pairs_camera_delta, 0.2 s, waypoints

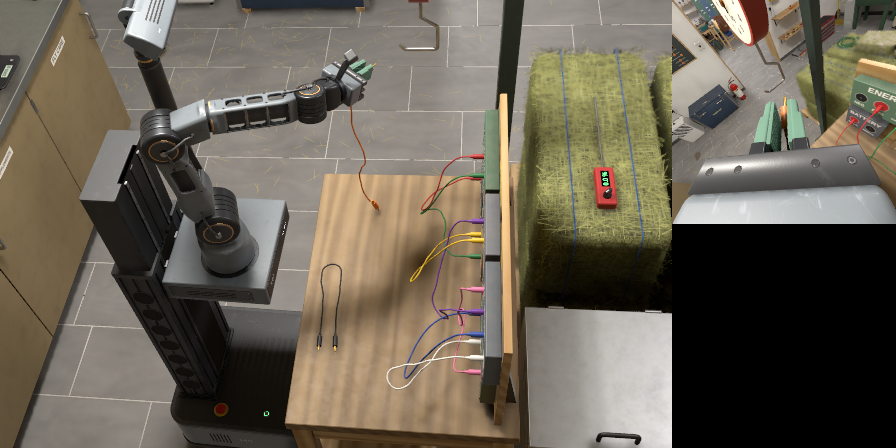R 66 -363 1893, 65 -50 57, 74 58 -35, 12. Base. Camera 1812, -10 -60 -79

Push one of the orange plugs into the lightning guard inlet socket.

position x=+1 y=+3 z=-20 rotation rx=-0.3 ry=+1.7 rz=+1.6 grip=-11 | base forward=+0 left=+0 turn_left=+0.0
